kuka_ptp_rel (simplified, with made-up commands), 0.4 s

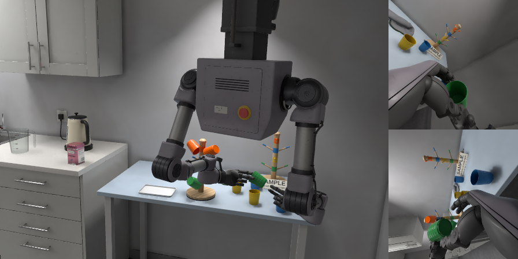R joints -14 2 89 101 -69 21, 329 -22 970, -14 91 40, 82 33 -46, 70, tips 15 4 125, 24 89 125, 5 89 125, -11 40 66, -27 38 59. L joints -35 1 121 82 -39 12, 314 71 1007, 24 -97 -3, -95 -24 22, 51, tips 14 -12 124, 23 -78 126, 5 -78 125, -12 -43 56, -28 -40 51. Torso joints 616. Base. Camera -1112 -526 1568, 82 53 -22, 55 -83 3

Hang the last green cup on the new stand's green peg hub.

R: PTP_REL {A1 -0.45, A2 -1.15, A3 1.01, A4 -1.34, A5 0.11, A6 0.59}
R: GRIP(63.7)
R: SET_thumb({thumb_x -0.2, thumb_y 3.6, thumb_z 0.0})
R: SET_index({index_x 0.0, index_y -4.3, index_z 0.0})
R: SET_middle({middle_x 0.0, middle_y -4.4, middle_z -0.2})
L: PTP_REL {A1 -0.02, A2 0.13, A3 0.02, A4 0.06, A5 0.07, A6 0.03}
L: GRIP(35.8)
L: SET_thumb({thumb_x 1.3, thumb_y -0.9, thumb_z 0.0})
